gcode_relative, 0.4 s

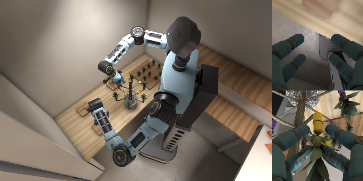R 405 -50 325, -29 -31 -91, 73 -68 1, 22, tips 18 -19 131, 19 19 131, -19 13 129, -19 -14 129. L 430 245 244, 0 0 -100, 0 -100 0, 39, tips 19 28 131, 19 -28 131, -19 -28 131, -19 28 131. Base. Camera 101 551 1201, 17 -53 -83, -95 -31 1

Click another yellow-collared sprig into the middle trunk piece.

T1 G91 G1 X-19.7 Y-27.5 Z18.9 A0.0 B0.0 C0.0 S46.4
T1 M100 (thumb) 0.1 -11.6 0.0
T1 M100 (index) 0.0 10.4 0.0
T1 M100 (middle) 0.0 13.5 0.7
T1 M100 (ring) 0.0 -13.9 0.6
T2 G91 G1 X0.0 Y0.0 Z0.0 A0.0 B0.0 C0.0 S39.1
